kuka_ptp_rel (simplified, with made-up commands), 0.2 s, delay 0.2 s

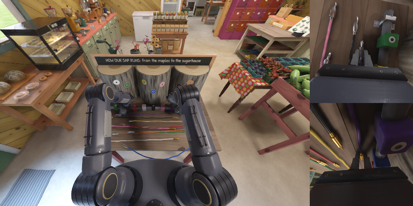R joints -18 73 -26 71 -31 53 124, 568 -239 16, -4 -50 -86, 100 -7 0, 12. L joints -2 66 -9 75 -54 55 131, 560 306 16, -4 50 -87, 100 7 0, 14. Torso joints 564. Base. Head 0 50. Camera 52 0 773, 64 0 -77, 0 -100 0

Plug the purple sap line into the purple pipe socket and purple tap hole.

R: PTP_REL {A1 -1.41, A2 -6.72, A3 0.13, A4 5.50, A5 1.11, A6 -0.84, A7 -0.36}
R: GRIP(0.0)
L: PTP_REL {A1 -1.82, A2 -5.82, A3 -0.10, A4 5.44, A5 -0.71, A6 -0.17, A7 -2.02}
L: GRIP(0.0)
